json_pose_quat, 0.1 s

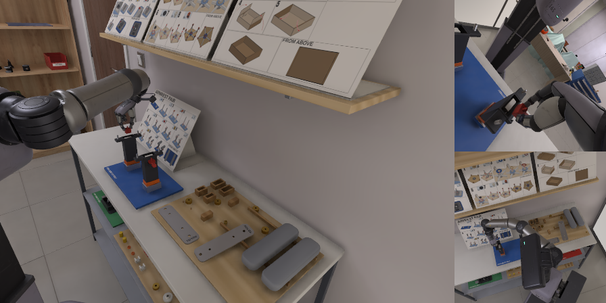R 534 -97 200, 0 0 -100, -80 60 -1, 11, tips 13 21 105, 13 50 106, 6 38 53, -8 36 47. Base. Camera -420 -635 655, 88 10 -47, 14 -99 5
{"arm": {"position": [0.534, -0.097, 0.200], "rotation": [0.001, -0.446, 0.895, -0.003], "gripper": 0.011, "thumb": [0.013, 0.021, 0.105], "index": [0.013, 0.050, 0.106], "middle": [0.006, 0.038, 0.053], "ring": [-0.008, 0.036, 0.047]}, "base": [0.000, 0.000, 0.000]}

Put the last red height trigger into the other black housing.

{"arm": {"position": [0.538, -0.087, 0.179], "rotation": [0.003, -0.413, 0.911, 0.001], "gripper": 0.000, "thumb": [0.014, 0.034, 0.102], "index": [0.015, 0.038, 0.101]}}
